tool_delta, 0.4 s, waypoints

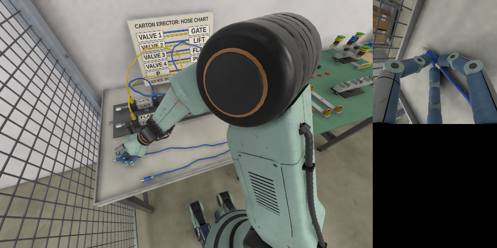R -264 536 231, -71 68 -18, 66 73 18, 13, tips 0 -15 147, 13 7 146, -13 7 146. Base. Head -17 53. Camera 553, 0 80 60, 100 0 0

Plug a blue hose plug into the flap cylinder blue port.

R500501501500500500487t500498500i485492493m515494493 B500500500
